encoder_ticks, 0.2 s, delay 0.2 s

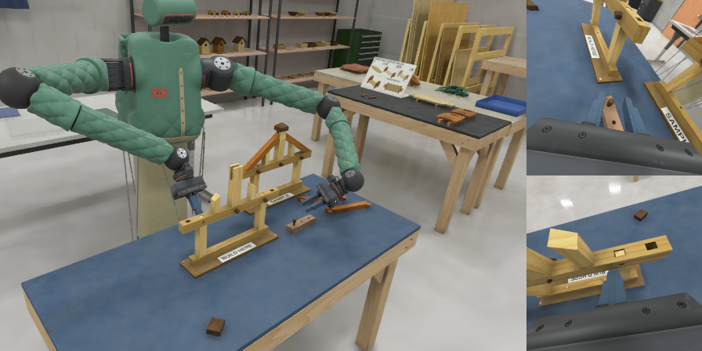R joints 102 33 -124 122 -148 56 97, 733 -27 922, 65 22 -73, 32 -95 0, 0. L joints 56 68 -75 90 -41 73 -91, 696 418 857, -18 -84 -52, -98 13 13, 31. Torso joints 693. Base. Camera 1867 -348 1651, -81 39 -44, 40 91 8
3204,2425,640,3439,365,2686,3152,0,2686,2826,1198,3073,1580,2879,1010,31,693,0,0,2048

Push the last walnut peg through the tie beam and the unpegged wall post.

3204,2426,640,3439,365,2686,3152,0,2644,2824,1213,3064,1591,2864,890,31,693,0,0,2048
